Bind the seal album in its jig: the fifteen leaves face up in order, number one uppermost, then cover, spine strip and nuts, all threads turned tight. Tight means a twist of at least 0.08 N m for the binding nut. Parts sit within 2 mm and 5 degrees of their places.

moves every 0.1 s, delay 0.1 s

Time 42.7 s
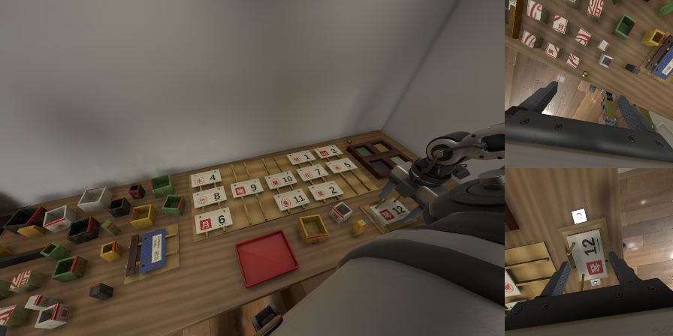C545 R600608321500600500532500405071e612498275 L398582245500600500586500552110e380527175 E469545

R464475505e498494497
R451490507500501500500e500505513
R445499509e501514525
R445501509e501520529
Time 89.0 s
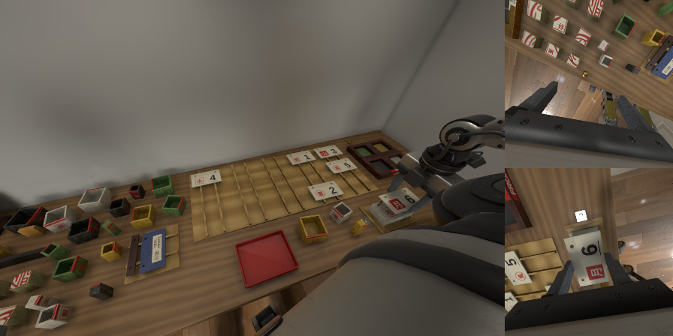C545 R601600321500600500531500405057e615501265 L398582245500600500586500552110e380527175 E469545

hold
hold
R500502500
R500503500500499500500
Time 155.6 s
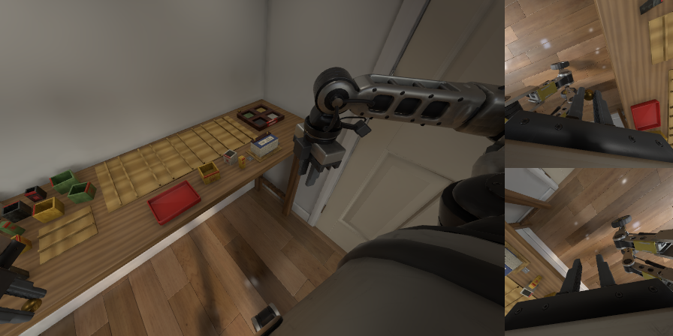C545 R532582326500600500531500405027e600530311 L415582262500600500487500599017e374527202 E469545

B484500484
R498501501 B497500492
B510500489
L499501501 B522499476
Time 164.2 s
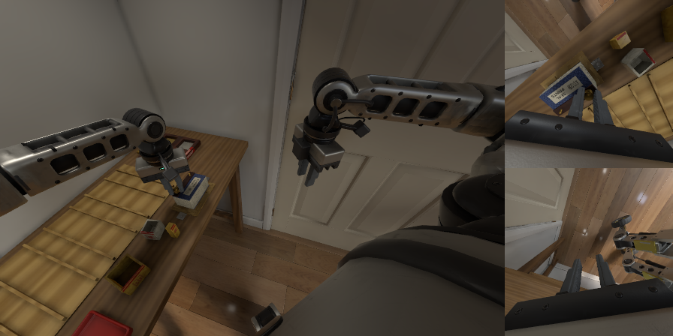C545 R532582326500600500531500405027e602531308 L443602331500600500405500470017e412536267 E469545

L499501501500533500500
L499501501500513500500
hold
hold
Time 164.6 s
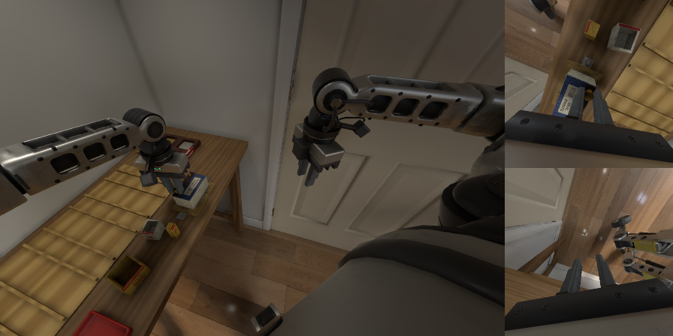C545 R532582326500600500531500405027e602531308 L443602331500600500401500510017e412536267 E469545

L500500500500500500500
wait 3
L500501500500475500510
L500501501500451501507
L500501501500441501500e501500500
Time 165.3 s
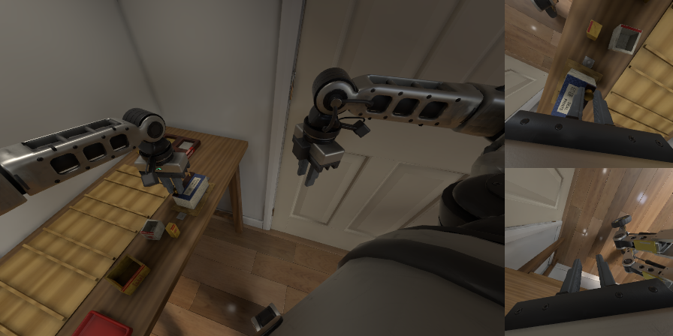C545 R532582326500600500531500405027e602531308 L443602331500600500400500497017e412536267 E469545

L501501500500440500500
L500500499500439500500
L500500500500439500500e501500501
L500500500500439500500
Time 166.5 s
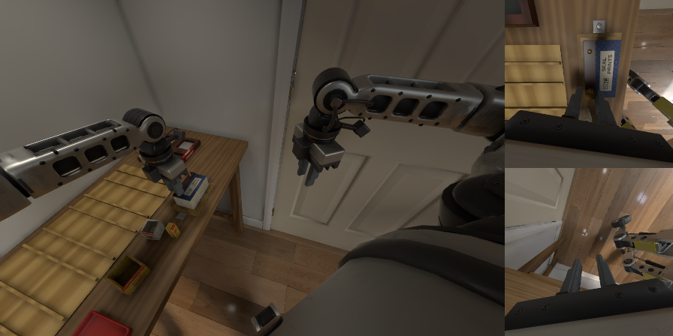C545 R532582326500600500531500405027e602531308 L443602331500600500590500457024e412538267 E469545

L500500500500438500500
L500501500500438500500e500500500
L500500500500439500500
L500499500500439500500
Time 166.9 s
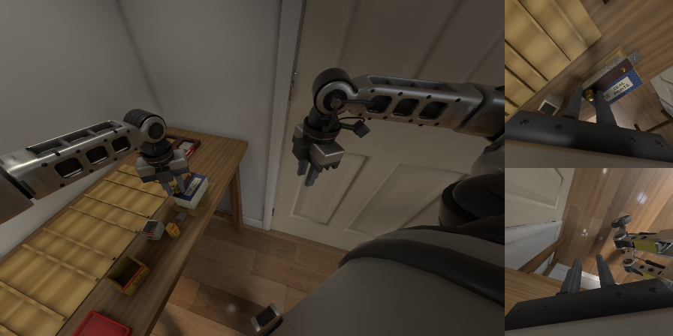C545 R532582326500600500531500405027e602531308 L443602331500600500590500544024e412538267 E469545

L500500500500439500500
L500501500500439500500e500502499
L500501500500439500500
L500500500500439500500
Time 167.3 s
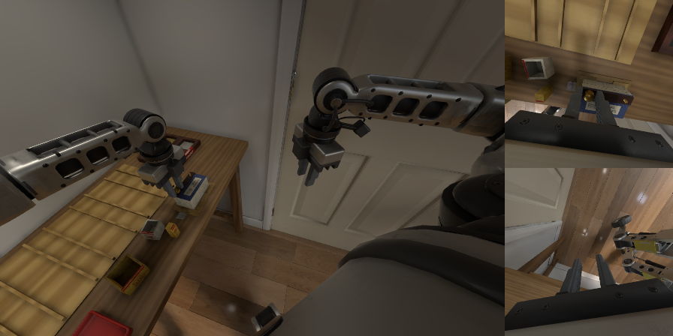C545 R532582326500600500531500405027e602531308 L443602331500600500522500598024e412539267 E469545

L500500500500444500488e499502498
L500500500500484500500
L500500500500530500500
L500500500500555500500
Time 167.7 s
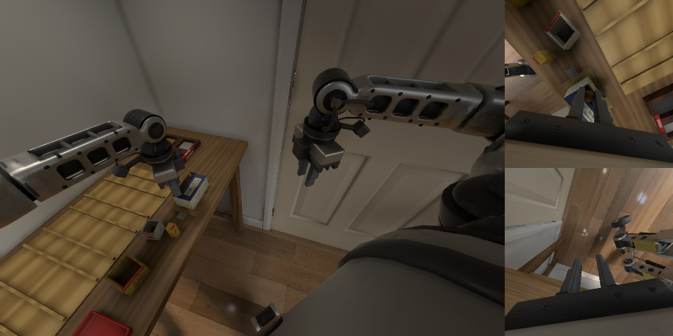C545 R532582326500600500531500405027e602531308 L443602331500600500459500591017e412540267 E469545

L500500500500561500500e500496501
L500500500500561500500
L500500500500561500500
L500500499500561500500e499497500
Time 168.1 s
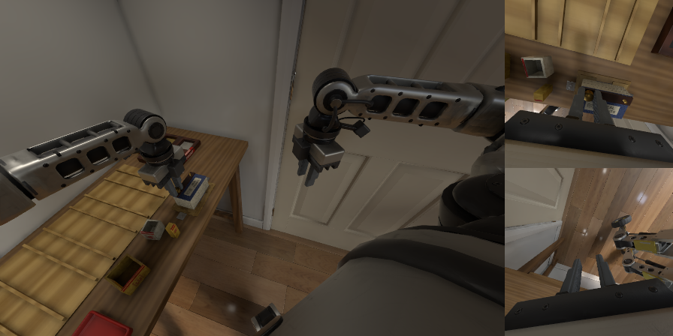C545 R532582326500600500531500405027e602531308 L443602332500600500541500591017e412539267 E469545

L500500499500561500500
L499500499500561500500
L499500499499562500500e500496500
L499500499499562500500
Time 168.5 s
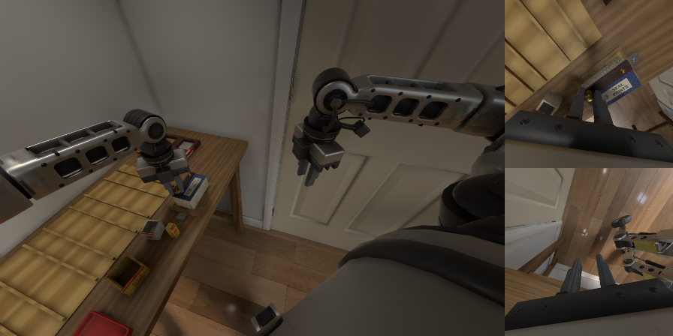C545 R532582326500600500531500405027e602531308 L443602332500600501597499525017e412539267 E469545

L499500499500561501500
L499500499500561501500
L498500499500561501500e500497501
L498500500500561500500
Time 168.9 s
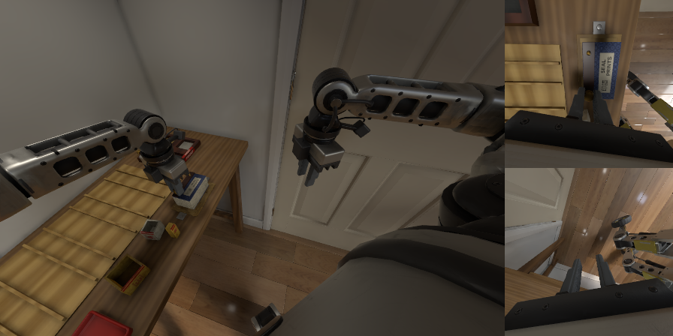C545 R532582326500600500531500405027e602531308 L444602331500600500580500440017e412538267 E469545

L498500500500561500500
L498500500500561501500
L498500500500561501500e500497500
L498500500500561501500
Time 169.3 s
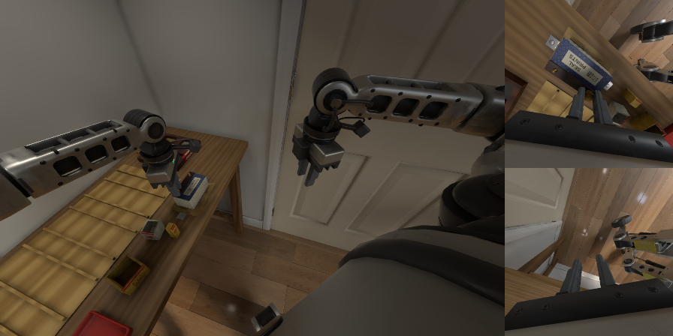C545 R532582326500600500531500405027e602531308 L444602331501600500503500400017e412538267 E469545

L499500500500561501500
L499500500500561500500e500498500
L499500500500561500500
L499500500500561500500
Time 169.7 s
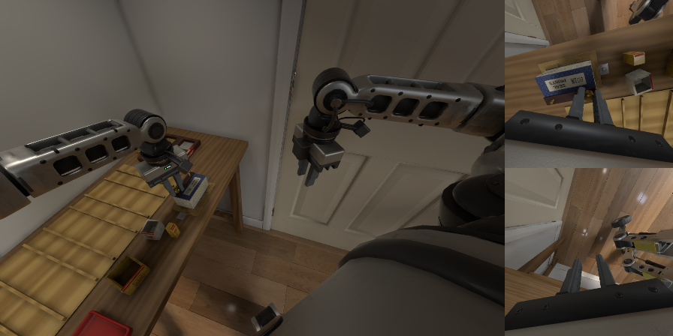C545 R532582326500600500531500405027e602531308 L443602331500600500424500435017e412537267 E469545

L500501500500559501500e501498501
L500501501500539501500
L500500501500515500500
hold
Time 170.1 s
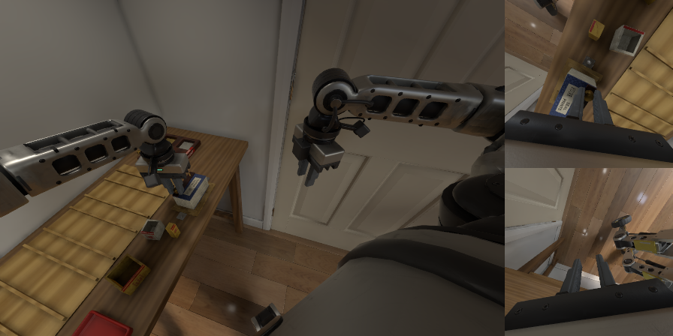C545 R532582326500600500531500405027e602531308 L443603331500600500400500507017e412536267 E469545

L500500501500500500500
hold
L500500501500497500510
L500500500500477500507
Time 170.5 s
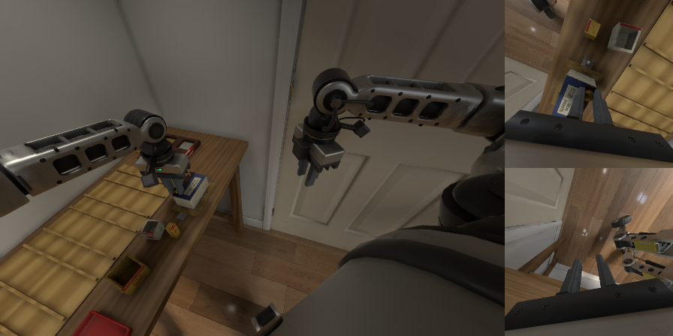C545 R532582326500600500531500405027e602531308 L443602331500600500400500509017e412536267 E469545

L500500500500454500500
L500501500500442500500e500500500
L500501500500440500500
L500500500500439500500
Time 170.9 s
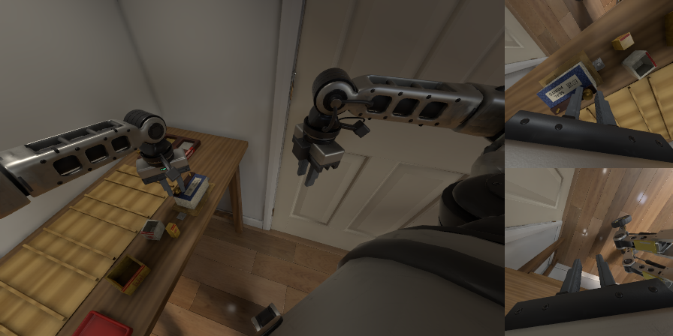C545 R532582326500600500531500405027e602531308 L443603332500600500416500446024e412537267 E469545

L500500499500439500500e500501501
L500499500500439500500
L500499500500439500500
L500500500500438500500e500499500
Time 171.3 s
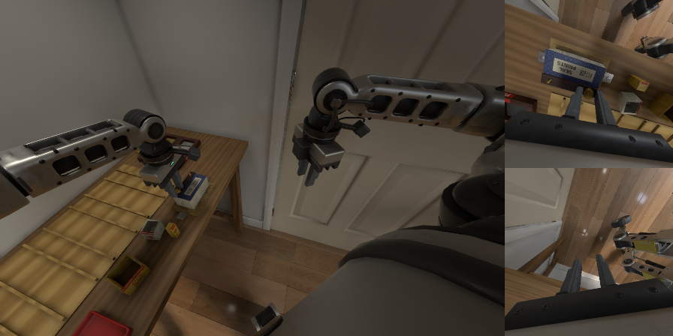C545 R532582326500600500531500405027e602531308 L443602332500600500489500401024e412537267 E469545

L500500500500439500500
L500500500500439500500
L500500500499439500500
L500500500500439500500e501501501
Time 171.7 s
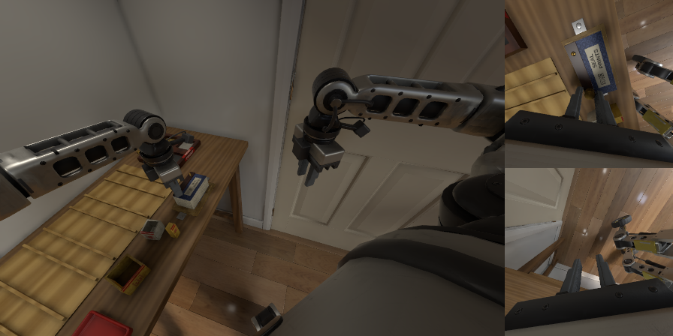C545 R532582326500600500531500405027e602531308 L443602331500600500571500430024e412537267 E469545

L501500500500439500500
L500500500500438500500
L500500500500439500500e500499500
L500500500500439500500
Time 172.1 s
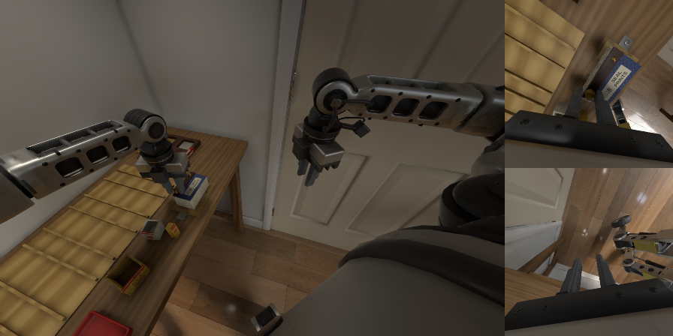C545 R532582326500600500531500405027e602531308 L443602332500600500599500512024e413538267 E469545

L500500500500439500500
L500500500500439500500
L500500500500439500500e499502498
L500500500500439500500
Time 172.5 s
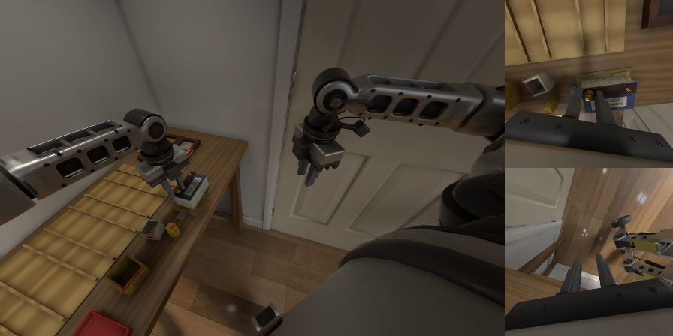C545 R532582326500600500531500405027e602531308 L443602331500600500553500585024e413539267 E469545

L500500500500439500500e499500499
L500500500500438500500
L499499500501444500489
L500500500500484500500
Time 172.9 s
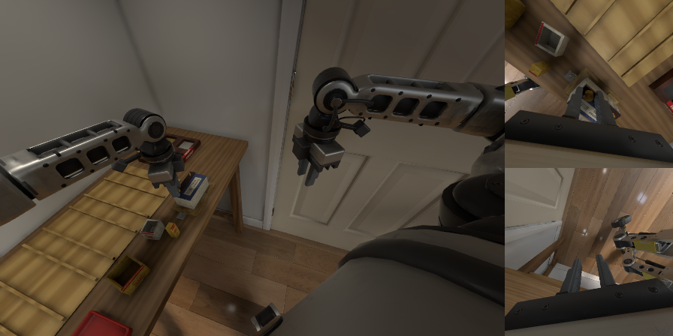C545 R532582326500600500531500405027e602531308 L443602331500600500467500594024e412539267 E469545

L500500500500530500500e500498500
L500501500500555500500
L500501500500561500500
L500501499500562500500e499496500
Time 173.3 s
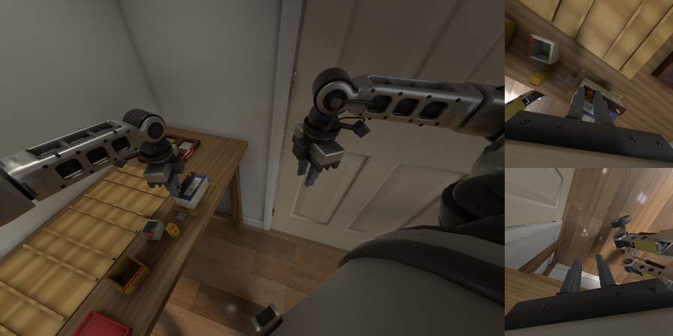C545 R532582326500600500531500405027e602531308 L443602332500600500508500600017e412540267 E469545

L500501499500562500500
L500501499500561500500
L500501499499561500500
L500501499499561501500e502497502
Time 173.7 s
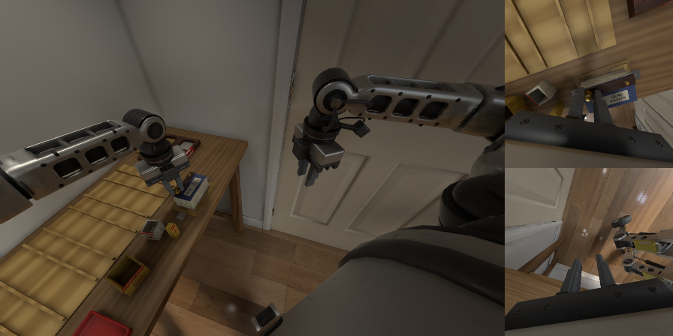C545 R532582326500600500531500405027e602531308 L443602332500600501583499556017e412539267 E469545

L499501499499561501500
L499501498500562500500
L498501498500562500500e499496501
L498501499500561501500
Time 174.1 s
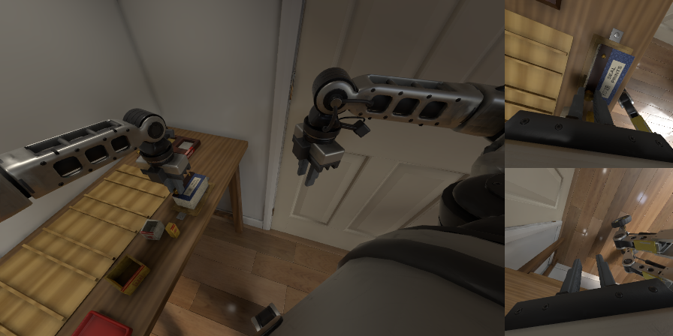C545 R532582326500600500531500405027e602531308 L444602332501600501595499469017e412538267 E469545

L498501499499561501500
L498501499499561501500
L498501499500561501500
L498501500500561501500e500497500
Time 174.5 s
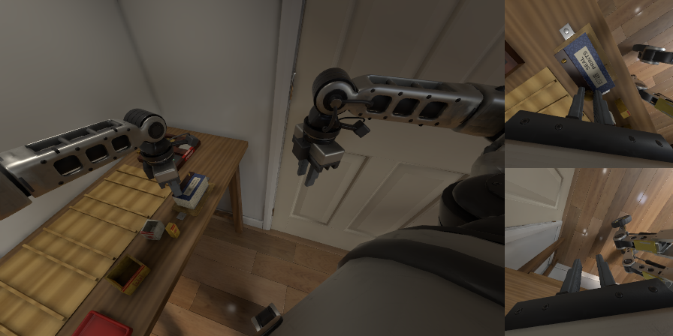C545 R532582326500600500531500405027e602531308 L444602331500600500535500406017e412537267 E469545

L498501500500561500500
L498501500500561500500
L498501500500561500500
L498501500500561501500e500497500
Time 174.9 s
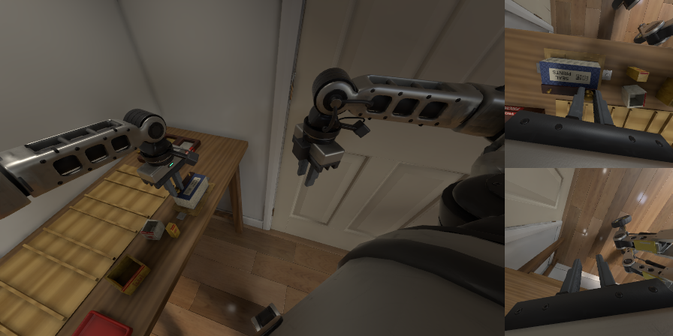C545 R532582326500600500531500405027e602531308 L444602331501600500449500414017e412537267 E469545

L499501500500561501500
L499501501500562500500
L499501501500559500500e500497500
L499501501501539500500
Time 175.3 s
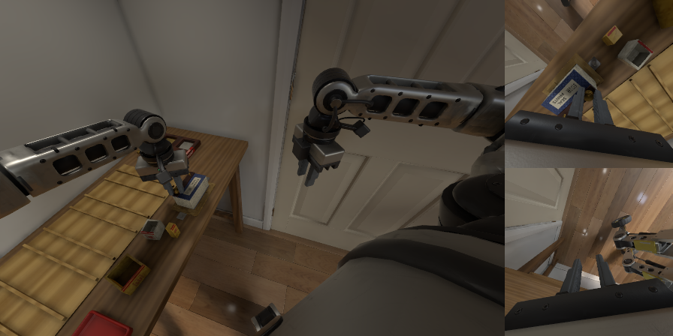C545 R532582326500600500531500405027e602531308 L443602331500600499401500486017e412537267 E469545

hold
L500501501500503500500
hold
hold
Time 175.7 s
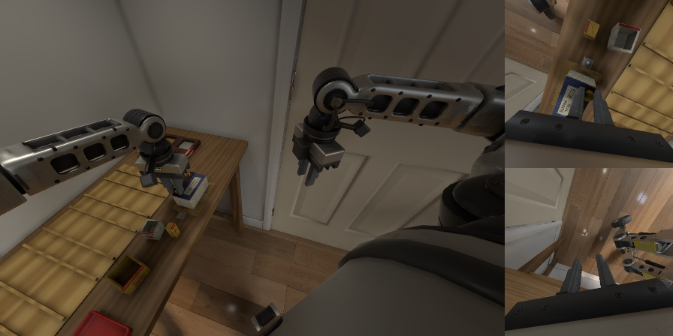C545 R532582326500600500531500405027e602531308 L443602331500600500401500511017e412536267 E469545

L500500501501474500510
L500500501501449500507
L500500501500439500500
L500500500499439500500e502501501
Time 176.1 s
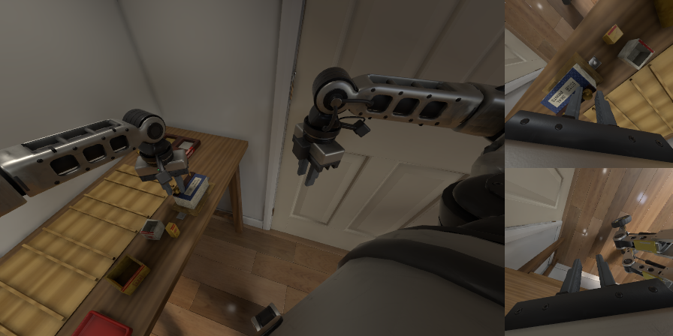C545 R532582326500600500531500405027e602531308 L443602331500600500407500464024e412536267 E469545

L500500500500439500500
L500500500500439500500e499499499
L500500500500439500500
L500500501500439500500
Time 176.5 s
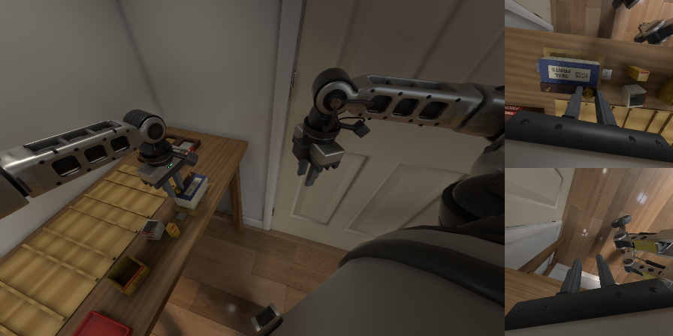C545 R532582326500600500531500405027e602531308 L443602331500600500469500405024e412537267 E469545

L501500500500439500500e501500501
L500500500499439500500
L500499500500439500500
L500500500500439500500e500501500
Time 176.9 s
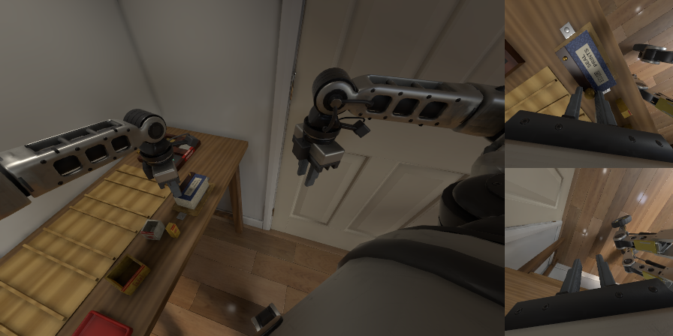C545 R532582326500600500531500405027e602531308 L443602332500600500555500417024e412537267 E469545

L500500500500439500500
L500500500500439500500
L500500500500439500500e500501500
L500500500500439500500
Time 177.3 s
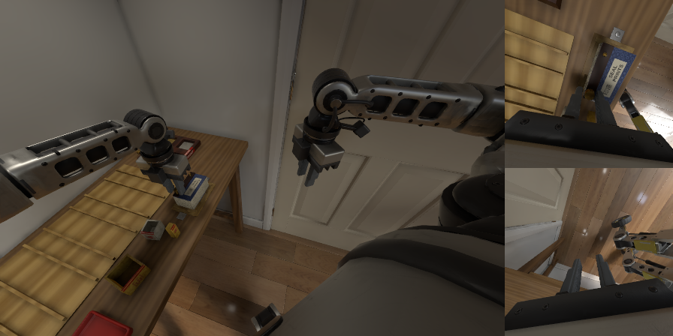C545 R532582326500600500531500405027e602531308 L443602331500600500600500491024e412538267 E469545

L500500500500439500500
L500500500500438500500e500501500
L500500500500438500500
L500500500500439500500
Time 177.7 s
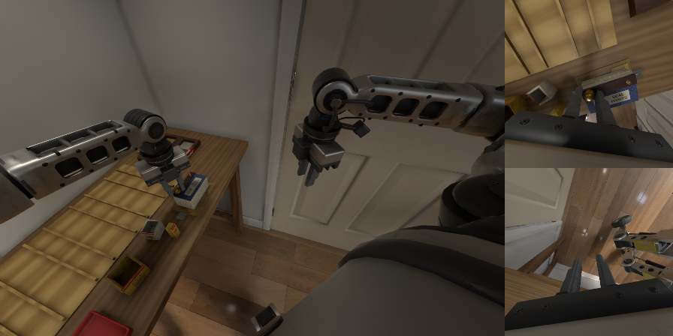C545 R532582326500600500531500405027e602531308 L443602332500600500569500572024e412539267 E469545

L500501499500439500500e500502500
L500500500500439500500
L500499500501439500500
L500500500500447500488e499502498
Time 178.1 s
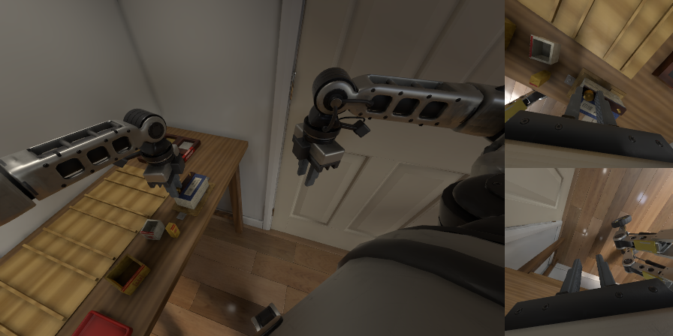C545 R532582326500600500531500405027e602531308 L443602331500600500487500599024e413539267 E469545

L500500500500488500500
L500500500500534500500
L500500500500557500500e499496500
L500500500500561500500
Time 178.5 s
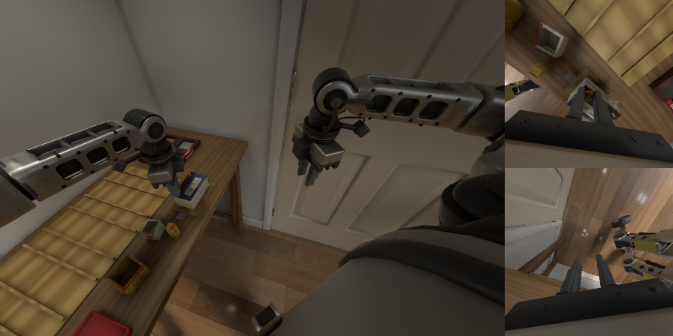C545 R532582326500600500531500405027e602531308 L443602331500600500489500599017e412540267 E469545

L500500500500561500500
L500500500500561500500
L500500499500561500500e500497501
L500500499499561500500
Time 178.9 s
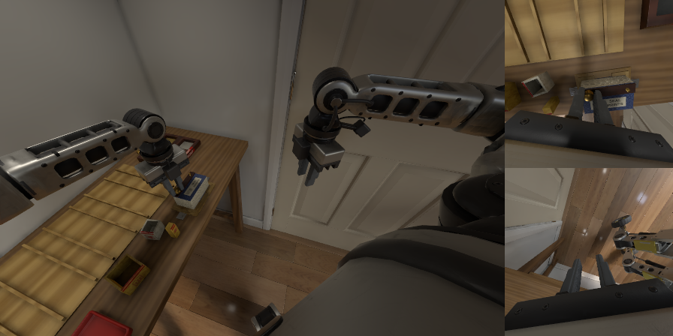C545 R532582326500600500531500405027e602531308 L443602332500600501571499571017e412539267 E469545

L500500499499561500500
L499501499500561500500e500498501
L499501499500561501500
L499501499500561501500
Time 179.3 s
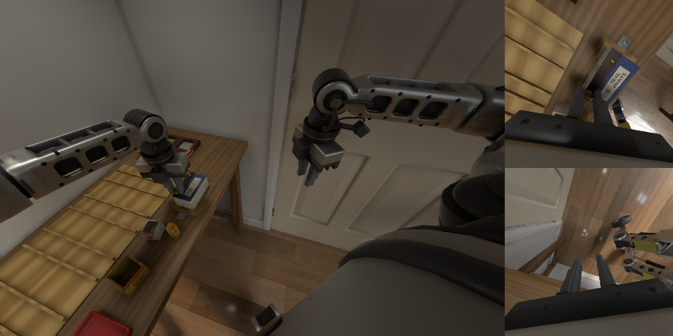C545 R532582326500600500531500405027e602531308 L444602332501600500599499489017e412538267 E469545

L498501499500561501500e500498501
L498501499499561500500
L498501499499561501500
L498501499500561501500e500497501
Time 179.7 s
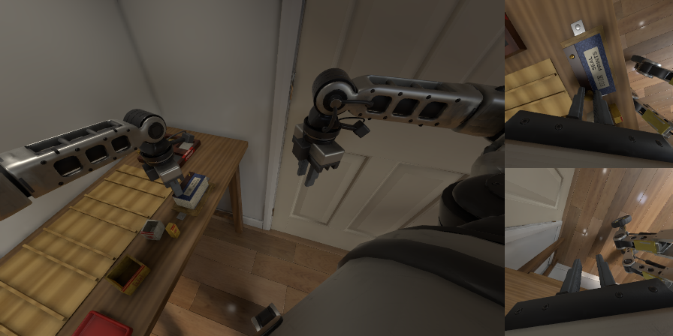C545 R532582326500600500531500405027e602531308 L444602332501600500554499416017e412538267 E469545

L498501499500561500500
L498501500500561500500
L498501500500561501500
L498501500500561501500e500497500
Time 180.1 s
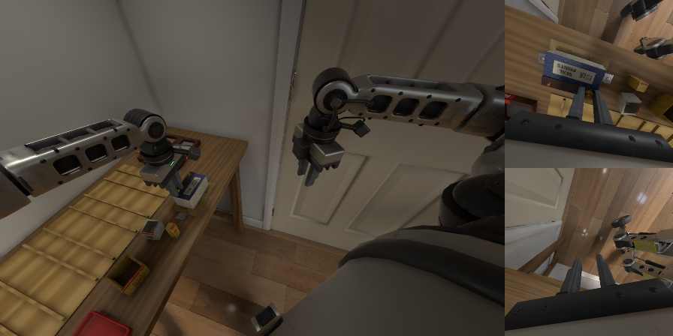C545 R532582326500600500531500405027e602531308 L444602331501600500467500405017e412537267 E469545

L498501500500561500500
L499501500500561500500
L500501501500561500500e500498499
L500501501500557500500
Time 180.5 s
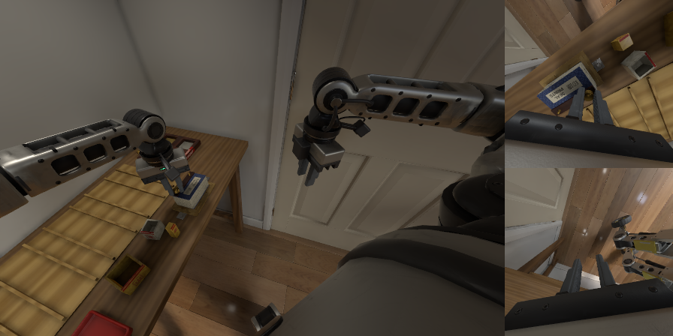C545 R532582326500600500531500405027e602531308 L443602331500600500406500466017e412536267 E469545

L499500501500536500500
L499500501501514500500
hold
hold
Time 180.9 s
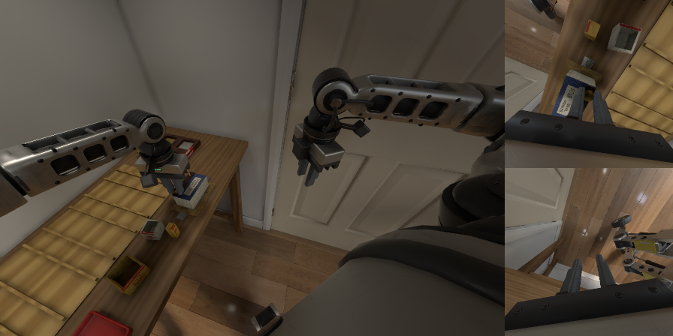C545 R532582326500600500531500405027e602531308 L443602331500600500400500510017e412536267 E469545

L500500501500475501510
L500500501500450501507e501499500
L500500501500439500500
L500500500500439500500
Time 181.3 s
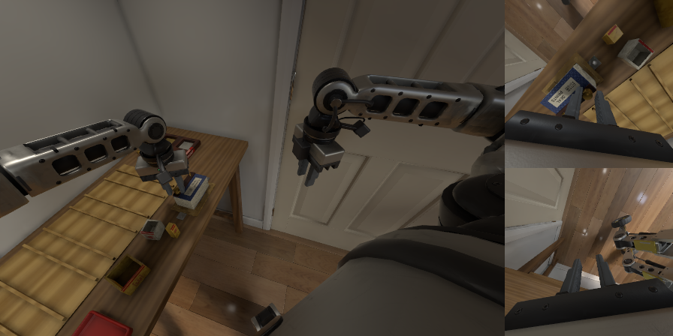C545 R532582326500600500531500405027e602531308 L443602331500600500407500464024e412536267 E469545

L501500500500439500500e501500501
L500500500500439500500
L500500500500439500500
L500500499500438500500e500501500
